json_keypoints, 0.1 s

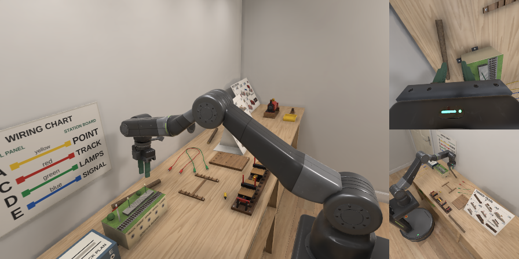R 790 2 121, 3 12 -99, -97 23 0, 35. Base. Camera 149 589 651, 49 -79 -38, -86 -51 -6
{"arm": {"points": [787.1, -12.2, 240.3, 817.3, -4.3, 121.2, 763.2, 8.2, 121.2]}, "base": [0.0, 0.0, 0.000]}

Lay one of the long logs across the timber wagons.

{"arm": {"points": [821.5, 11.5, 216.4, 852.9, 23.3, 97.9, 799.1, 36.7, 98.0]}, "base": [0.1, 0.0, -0.001]}
